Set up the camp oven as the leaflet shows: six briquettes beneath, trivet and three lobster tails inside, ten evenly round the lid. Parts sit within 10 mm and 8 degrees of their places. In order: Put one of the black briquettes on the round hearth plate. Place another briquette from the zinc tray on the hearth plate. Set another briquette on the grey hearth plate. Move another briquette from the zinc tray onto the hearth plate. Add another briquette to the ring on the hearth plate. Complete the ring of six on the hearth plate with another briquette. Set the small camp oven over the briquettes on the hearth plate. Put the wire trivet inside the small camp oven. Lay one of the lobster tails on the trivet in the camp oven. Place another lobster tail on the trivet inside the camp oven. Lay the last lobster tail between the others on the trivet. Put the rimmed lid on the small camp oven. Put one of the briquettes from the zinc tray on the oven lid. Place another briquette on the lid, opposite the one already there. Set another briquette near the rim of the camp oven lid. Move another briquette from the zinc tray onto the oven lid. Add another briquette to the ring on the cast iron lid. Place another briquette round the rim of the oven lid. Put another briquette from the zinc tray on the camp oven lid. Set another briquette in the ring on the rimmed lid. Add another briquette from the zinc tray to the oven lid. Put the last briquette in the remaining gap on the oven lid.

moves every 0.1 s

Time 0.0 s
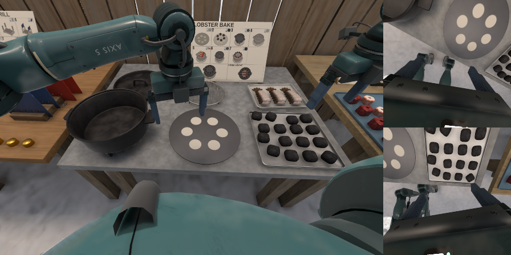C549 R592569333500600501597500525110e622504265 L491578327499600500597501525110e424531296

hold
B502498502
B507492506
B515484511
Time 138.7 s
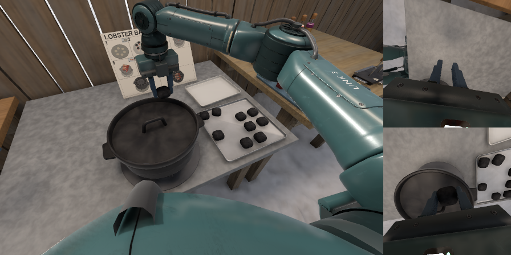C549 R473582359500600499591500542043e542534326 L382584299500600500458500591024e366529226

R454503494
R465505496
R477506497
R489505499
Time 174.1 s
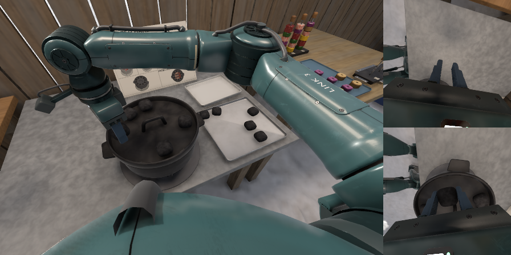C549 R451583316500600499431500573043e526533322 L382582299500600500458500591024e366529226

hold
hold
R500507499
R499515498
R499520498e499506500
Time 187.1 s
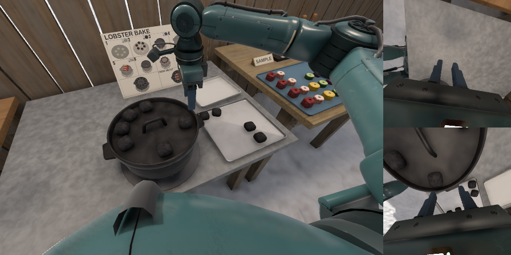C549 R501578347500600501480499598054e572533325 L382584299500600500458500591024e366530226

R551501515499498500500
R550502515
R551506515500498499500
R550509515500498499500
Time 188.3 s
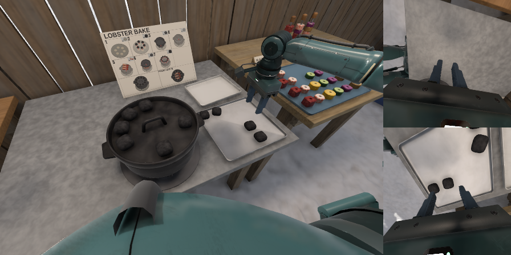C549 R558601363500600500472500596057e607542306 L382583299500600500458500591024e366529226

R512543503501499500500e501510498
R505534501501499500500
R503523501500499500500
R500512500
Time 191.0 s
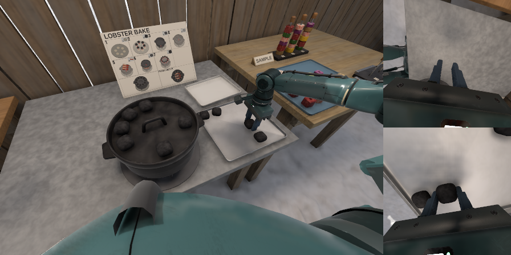C549 R563625364500600500471500596043e605550306 L382583299500600500458500591024e366529226

R497459498500504500500e507483496
R494452497500508500500
R491450495500510500500
R485452491500511500500
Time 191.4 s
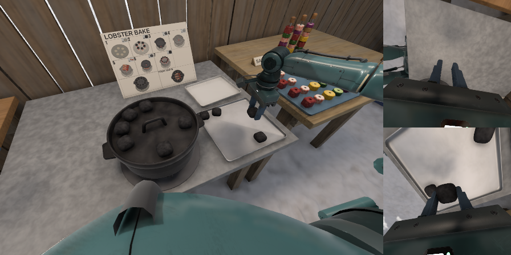C549 R560606363500600501481499598043e608544305 L382583299500600500458500591024e366529226

R481453489500511500500
R476457485499511499500
R471462483499511499500
R465469479500511500500e489487510 Le500500499
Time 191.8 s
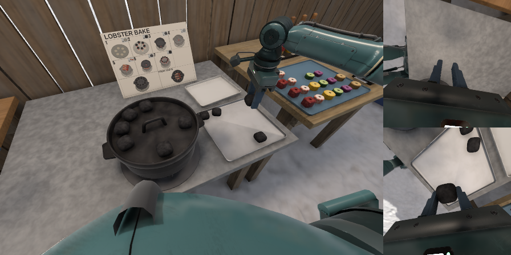C549 R550588357501600500497500600043e606539307 L382583299500600500458500591024e366529226

R461475477500511500500
R459483475500511500500
R456489474500512500500
R455494473500512501500
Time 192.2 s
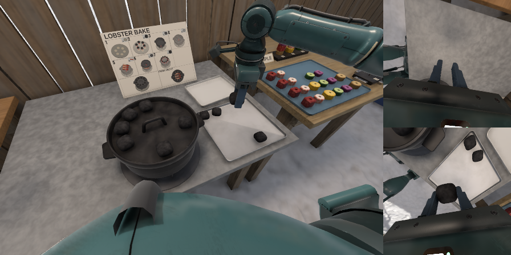C549 R533580346501600501513499599043e599535313 L382583299500600500458500591024e366529226

R455497473500511501500e475496516
R456500473499511500500e470495517
R455501472499511500500e466495517
R455501473500511500500
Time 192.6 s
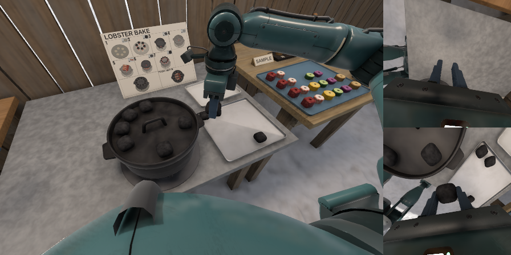C549 R514579335501600500529500596043e586533320 L382583299500600500458500591024e366529226

R457501473500511501500
R459503475500511501500
R464507478500510500500
R474510484500507500500
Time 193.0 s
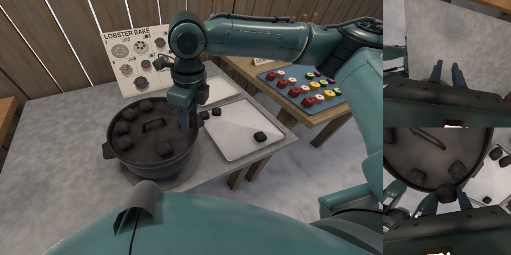C549 R498580325501600500542499591043e570533325 L382583299500600500458500591024e366529226

R485511491500505501500
R494507496
R498503499500501500500
hold
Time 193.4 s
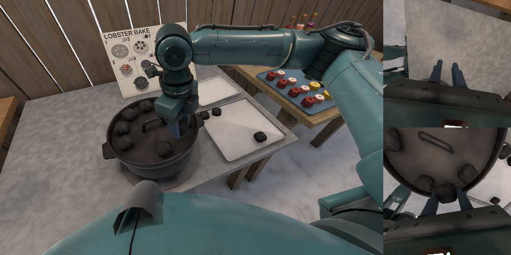C549 R492584322500600500548500588043e567535326 L382583299500600500458500591024e366529226

hold
R500507501
R500515501
R501521501
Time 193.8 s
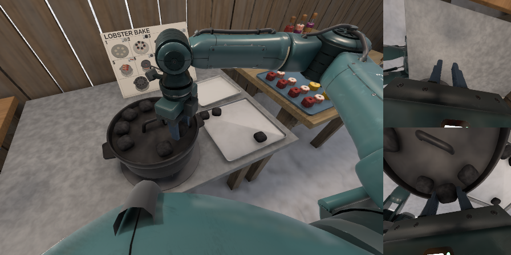C549 R492587322501600500548500588043e567536326 L382583299500600500458500591024e366529226

R501520501e502507500
R500517500
R500512500
R500507500
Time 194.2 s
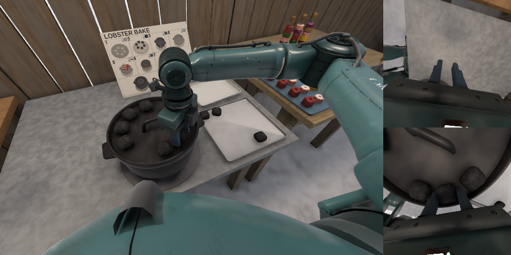C549 R492594322501600500548500588043e567539326 L382583299500600500458500591024e366529226

R500503500500500500510
R500501500500500500508
hold
hold
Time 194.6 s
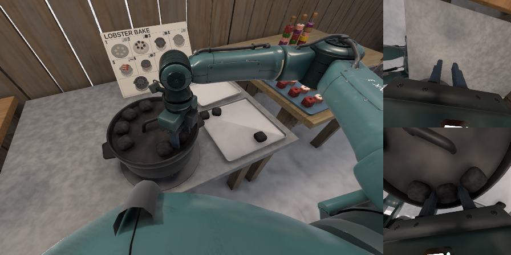C549 R492595322501600500548500588051e567539326 L382583299500600500458500591024e366529226

hold
hold
R500490500
R502479501
R510471504500503500500
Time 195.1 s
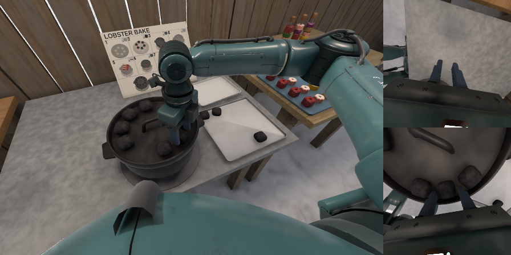C549 R493589323500600500548500588051e567537326 L382583299500600500458500591024e366529226

R522471508500507500500
R536480513500509500500
R546490516500510500503
R551497518500510500500e549498481
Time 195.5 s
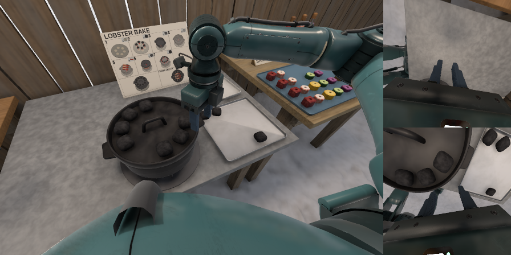C549 R509582328500600500560500580054e581534322 L382583299500600500458500591024e366529226

R552499518500510500500e547499478
R552500518500510500500e543501476
R552501518500510499500
R552503519500510499500
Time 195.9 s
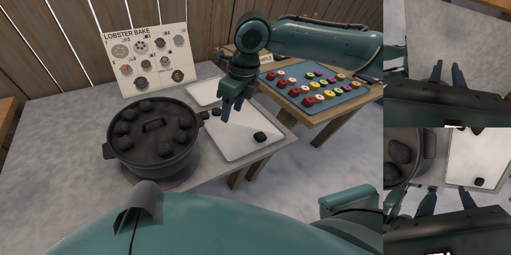C549 R531582336500600500571500571054e600535312 L382583299500600500458500591024e366529226

R551504519500510500503
R550509518500510500500
R549515517500510499500
R546523517500511499500
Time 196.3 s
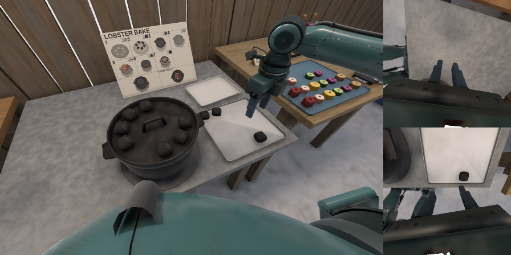C549 R553587344500600500581500559057e612537301 L382583299500600500458500591024e366529226

R542530515500511500500
R534537512500510500500
R527544509500510500500
R518547506500509500500e502506497
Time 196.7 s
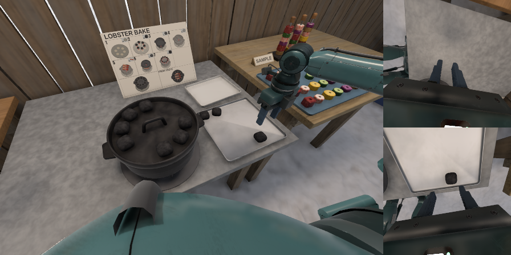C549 R566604348500600499589500546057e617541294 L382583299500600500458500591024e366529226

R511544504501509499500
R505534502501507499500
R502524500500505500500
R500513500
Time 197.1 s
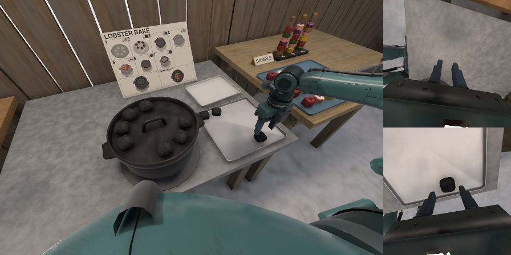C549 R569617349500600500593500538057e617544295 L382583299500600500458500591024e366529226

hold
hold
hold
hold
R500507502
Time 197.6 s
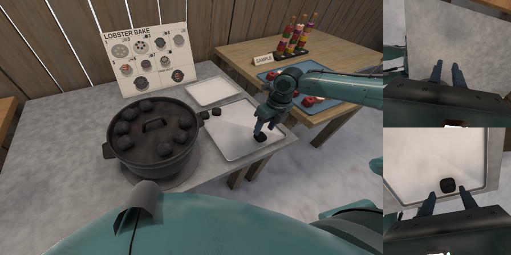C549 R569618349500600500593500538057e617544295 L382583299500600500458500591024e366529226

R500514504
R500520503500499500500
R500522501
R500521501
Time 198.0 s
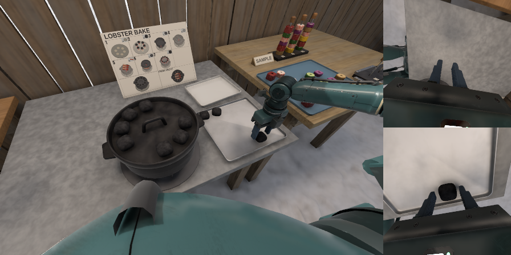C549 R568626350500600500592500539057e615546297 L382583299500600500458500591024e366529226

R500516500
R501509500
hold
hold
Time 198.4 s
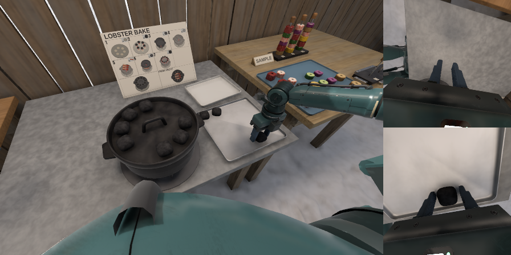C549 R569630350500600500592500539057e614548297 L382583299500600500458500591024e366529226

R499499500500500500476
hold
hold
R500500500
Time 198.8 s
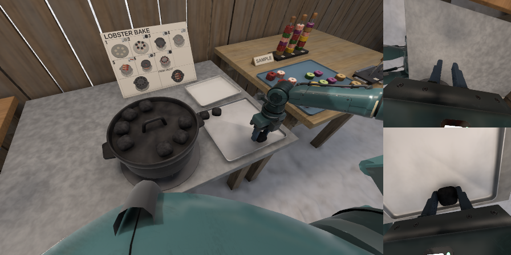C549 R569629350500600500592500539043e614548297 L382583299500600500458500591024e366529226

hold
hold
R500490500
R499477500500501500500
R497463501500503500500
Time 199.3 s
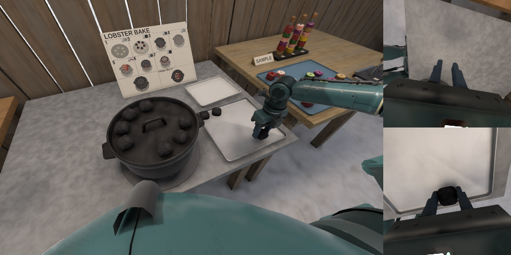C549 R568623350500600500593500538043e615546296 L382583299500600500458500591024e366529226

R495454501500506500500
R490449501500507500500
R484447501500508500500e497484506
R477449502500508500500e491486512
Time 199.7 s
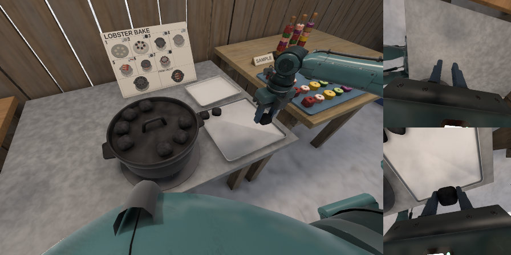C549 R564604351500600500596500529043e615541296 L382583299500600500458500591024e366529226

R471453503499507499500e486489518
R464460504499507500500e479491524
R457465505500508500500e474489526
R451472505500508500500
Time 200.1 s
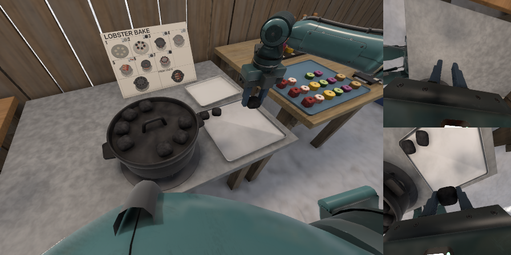C549 R547584352500600500599500517043e608536305 L382583299500600500458500591024e366529226

R448479505500508500500
R446486505500508500500
R445493505501507500500
R444497505501507500500
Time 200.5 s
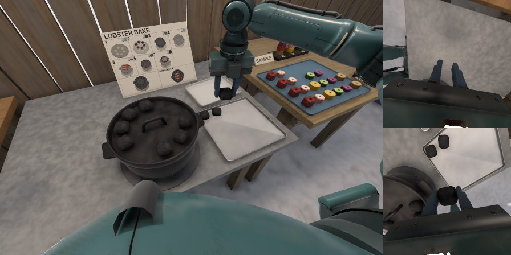C549 R523579355501600500600499506043e591534318 L382583299500600500458500591024e366529226

R444499505500507500500e453494520
R443500506500508501500
R444500506501508501500
R444501505501507500500
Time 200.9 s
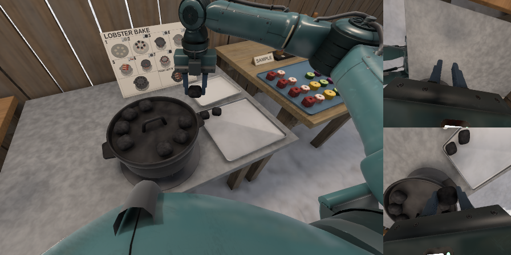C549 R499579357501600499600499494043e570532325 L382583299500600500458500591024e366529226

R444501505501507500500
R447503505501507501500
R453506505501507501500e453499499
R466510503500505500500
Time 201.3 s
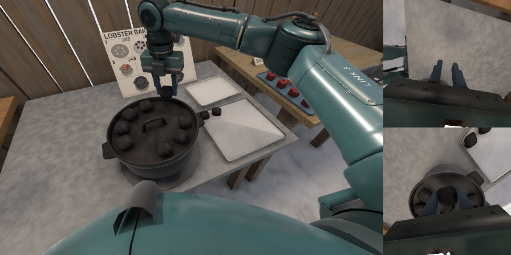C549 R478581359501600500599499484043e547532327 L382583299500600500458500591024e366529226

R480512502500503500500
R492509501
R498503501
hold
hold
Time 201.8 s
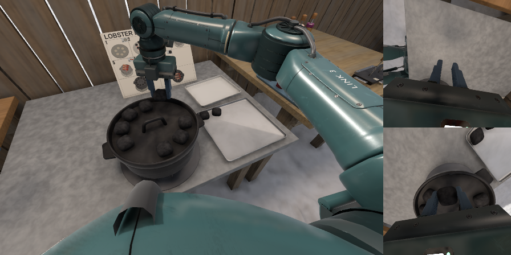C549 R474584359500600500598499482043e541534326 L382583299500600500458500591024e366529226

hold
R501507501
R502515501
R502521501
R501521501
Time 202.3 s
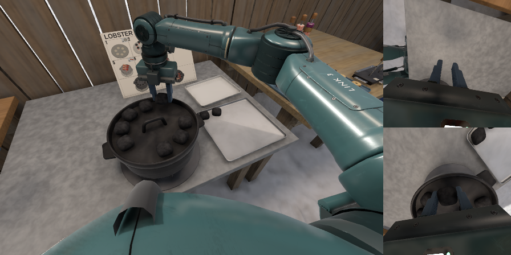C549 R475588359501600499598499482043e542537326 L382583299500600500458500591024e366529226

R500517500
R500512500
R500506500
R500503500500500500510
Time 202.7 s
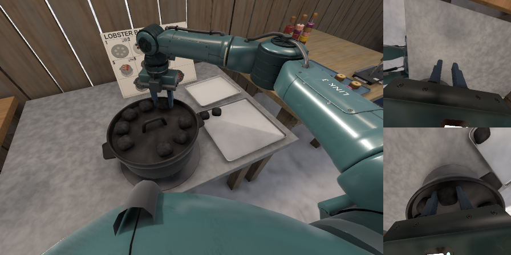C549 R475595360501600500598499482043e542540326 L382583299500600500458500591024e366529226

R500501500500500500508
hold
hold
hold
hold
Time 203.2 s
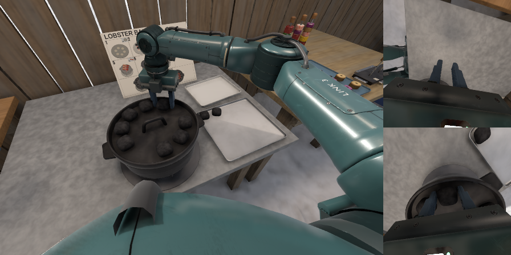C549 R475595360501600500598499482051e542540326 L382583299500600500458500591024e366529226

R500491500
R502481501
R508472504
R517471508e513482501
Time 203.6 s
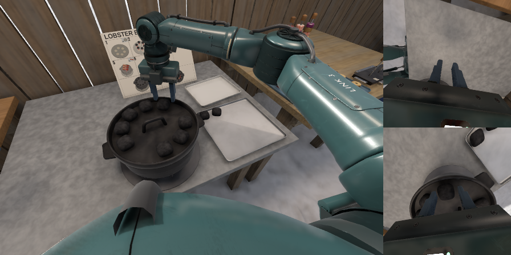C549 R477586361500600500598500482051e543537326 L382583299500600500458500591024e366529226

R530479515
R540489520500499500500
R546496523
R546500523500499500500
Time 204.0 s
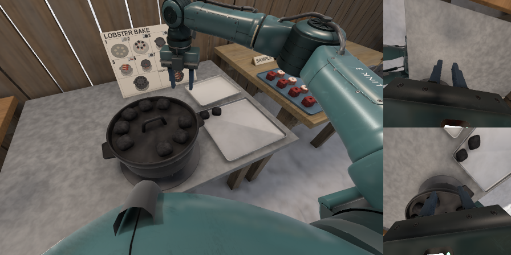C549 R494581369500600500599500483051e554533327 L382583299500600500458500591024e366529226

R547502523500499500500
R546504522500499500500e528500497
R545509522500499500500
R543516522500499500503
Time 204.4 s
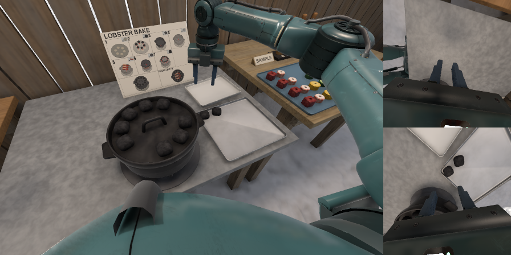C549 R514584379500600500599500485051e566534326 L382583299500600500458500591024e366529226

R538526519
R533534516500499500500
R525541512
R519546509
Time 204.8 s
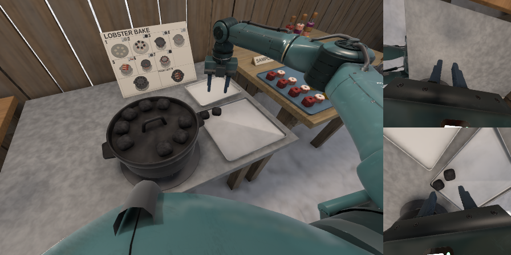C549 R527599385500600499599500486054e572540325 L382583299500600500458500591024e366529226

R512546506501499500500e500519499
R506541503e497516500
R502531501e496513500
R501523500e497510500
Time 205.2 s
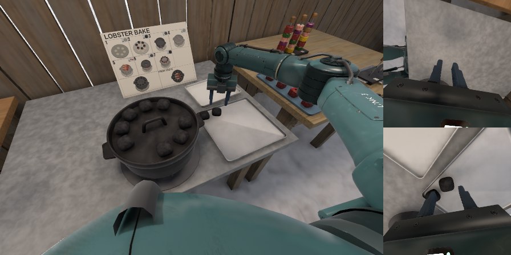C549 R529616386500600500599500487054e571549324 L382583299500600500458500591024e366529226

R500511501
R500504500
hold
hold
R501507499
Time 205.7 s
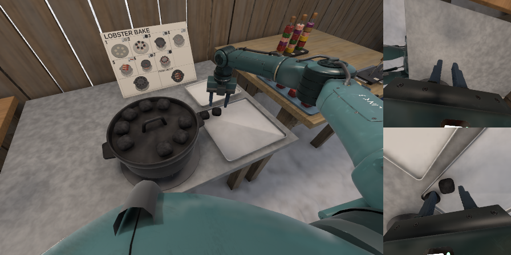C549 R529617386500600500599501487054e571549324 L382583299500600500458500591024e366529226

R501514498
R501521497
R500523498
R500521499
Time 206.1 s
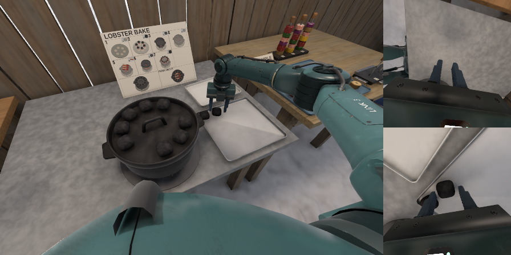C549 R530625385500600500599500487054e570553324 L382583299500600500458500591024e366529226

R500516500500500500494
R499508501
R497503500
hold
